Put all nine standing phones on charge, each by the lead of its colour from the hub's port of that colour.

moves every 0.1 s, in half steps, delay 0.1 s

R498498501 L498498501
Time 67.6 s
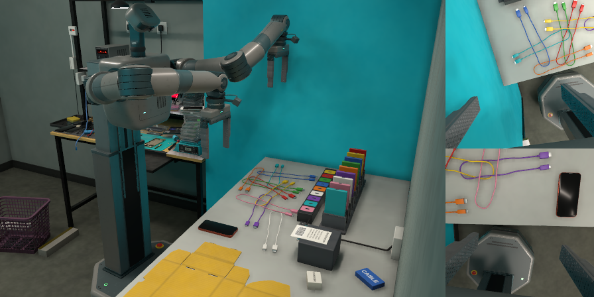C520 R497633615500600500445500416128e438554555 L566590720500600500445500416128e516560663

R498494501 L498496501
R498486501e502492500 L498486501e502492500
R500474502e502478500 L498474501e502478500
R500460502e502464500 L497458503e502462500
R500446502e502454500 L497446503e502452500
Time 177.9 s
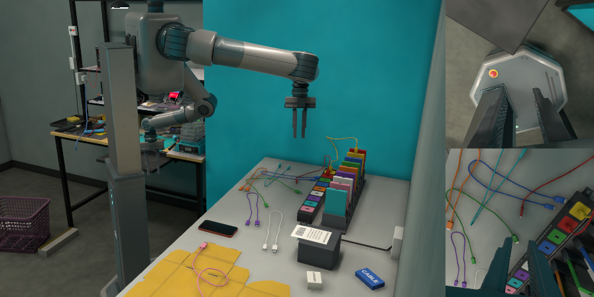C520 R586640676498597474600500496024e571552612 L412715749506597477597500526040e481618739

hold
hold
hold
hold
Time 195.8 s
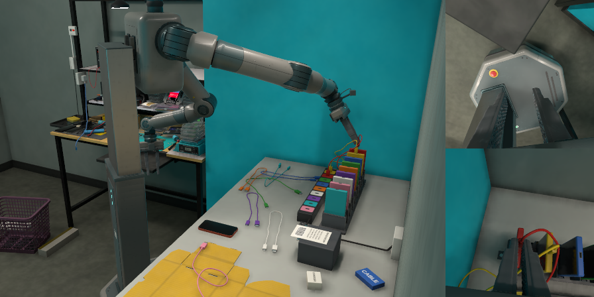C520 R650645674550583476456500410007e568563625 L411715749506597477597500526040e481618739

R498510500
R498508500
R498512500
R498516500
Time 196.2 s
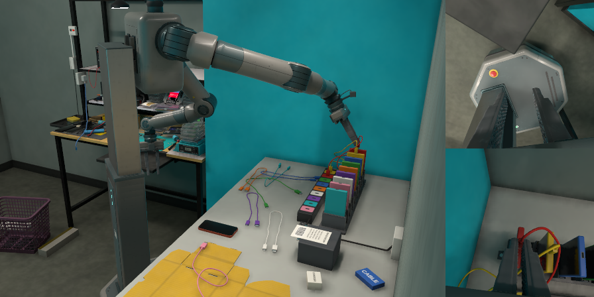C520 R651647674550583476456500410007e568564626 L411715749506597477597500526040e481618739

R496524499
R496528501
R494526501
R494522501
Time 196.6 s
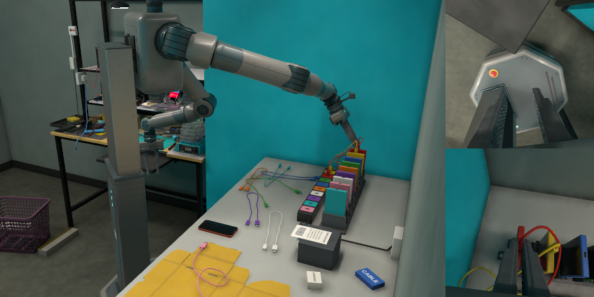C520 R651649675551583475456500410007e567566627 L411715749506597477597500526040e481618739

hold
hold
hold
hold
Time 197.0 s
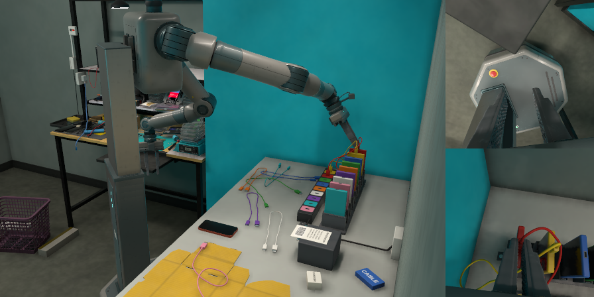C520 R651649675551582475456500410007e567566628 L411715749506597477597500526040e481618739

R494508501
R494498501
R494496501
hold
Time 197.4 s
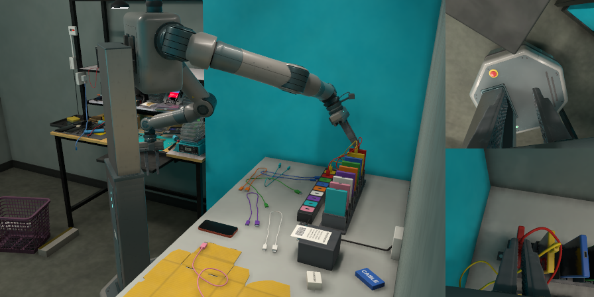C520 R651649675551582475456500410007e567566627 L411715749506597477597500526040e481618739

hold
R494496501
hold
hold
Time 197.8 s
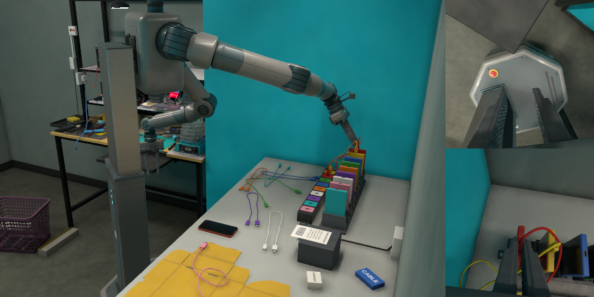C520 R650649675550583476456500410007e568565626 L411715749506597477597500526040e481618739

hold
hold
hold
hold
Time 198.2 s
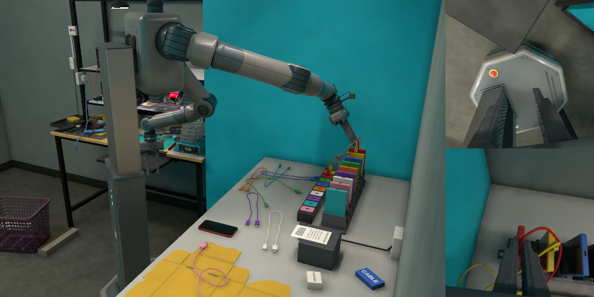C520 R650649675550583476456500410007e568565626 L411715749506597477597500526040e481618739

hold
hold
hold
R496496499500500500518
hold
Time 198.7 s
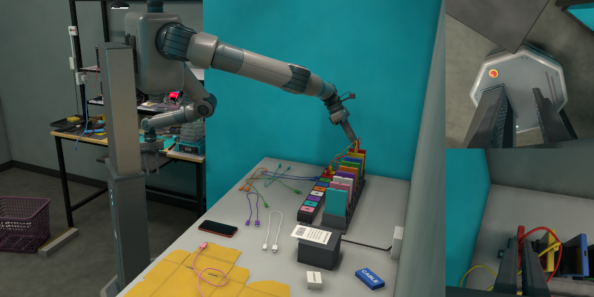C520 R650649675550583476456500410009e568565626 L411715749506597477597500526040e481618739

hold
R498498500
R491488502
R480470507
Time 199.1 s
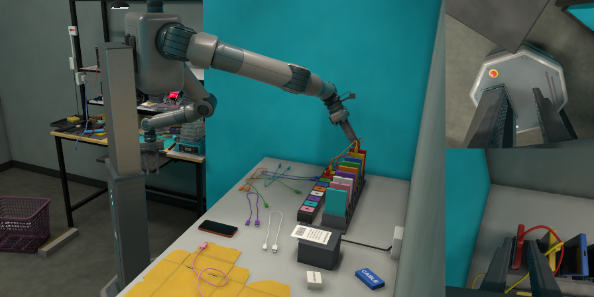C520 R650648675550583476456500410025e568565626 L411715749506597477597500526040e481618739

R465440516
R449412525
R430416526502490507500e513454462
R416446523507470520500
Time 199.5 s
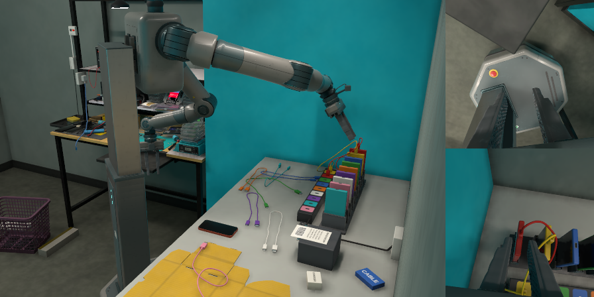C520 R644639678550583476457500410025e569562623 L411715749506597477597500526040e481618739

R407492513510450535500
R404530504512438546500
R403554500508430551500
R402564499505428555500
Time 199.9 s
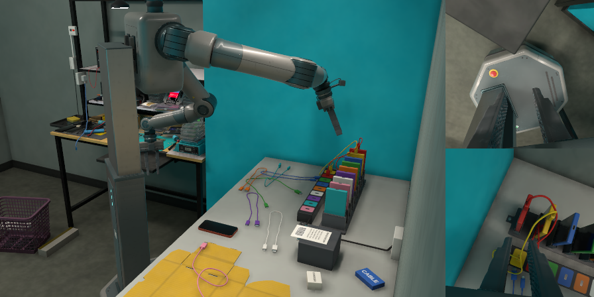C520 R629637680537593493483499401025e570557610 L411715749506597477597500526040e481618739

R394566503500426553500
R390568505494426550500e494522507
R388564502489424547500
R390560494483424543500
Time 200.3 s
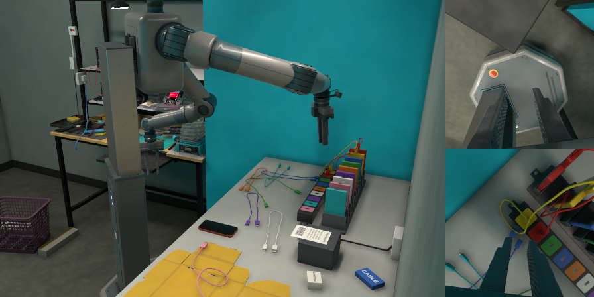C520 R612649680509600501527499404025e568561605 L411715749506597477597500526040e481618739

R396550487480422542500
R404544479474422539500
R413538475471422534500
R419534470468424531500
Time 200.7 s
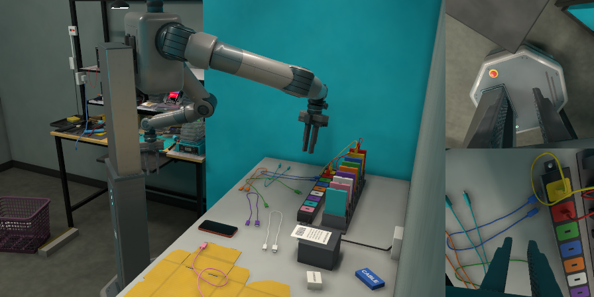C520 R595658678487598488567500425025e568565612 L411715749506597477597500526040e481618739

R424530467463424526500e493516581
R428528464460424521500e491516582
R433526463457422516500e488514584
R438524460456422512500e484522576
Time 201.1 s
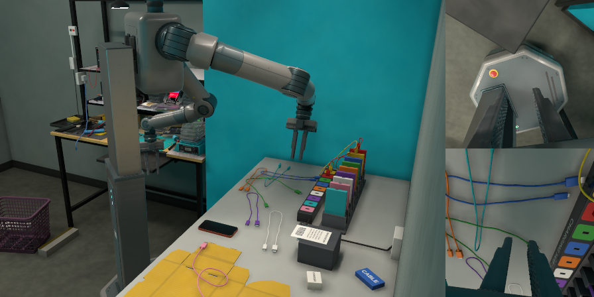C520 R583664672484590460593499462025e567568624 L411715749506597477597500526040e481618739

R441524461455422508500e480526573
R447524463456424504500e477530569
R453526464455424498500e473532570
R461528464457424492500e472532567
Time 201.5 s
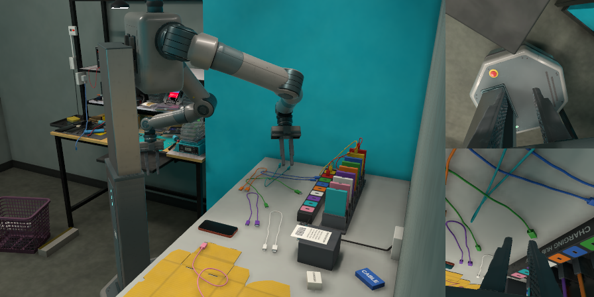C520 R573669666505576435600500507025e564572636 L411715749506597477597500526040e481618739

R478534462460430488500e470536559
R506542458468440488500e472540539
R528544459478458491500
R542538463487476495500
